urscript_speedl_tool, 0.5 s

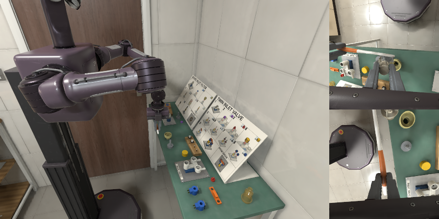R -38 527 732, -3 100 0, 99 3 14, 9. L -40 506 874, 3 92 -40, -9 40 91, 19. Base. Camera 701, 0 49 87, 100 0 0

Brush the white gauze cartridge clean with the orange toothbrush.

speedl(in_tool([-0.010, -0.006, -0.004, -0.03, -0.01, 0.04]), a=5) # right
rq_move(255) # right
speedl(in_tool([0.000, 0.002, -0.002, 0.00, -0.01, -0.61]), a=5) # left
rq_move(254) # left
set_base([0.000, 0.000, 0.000])
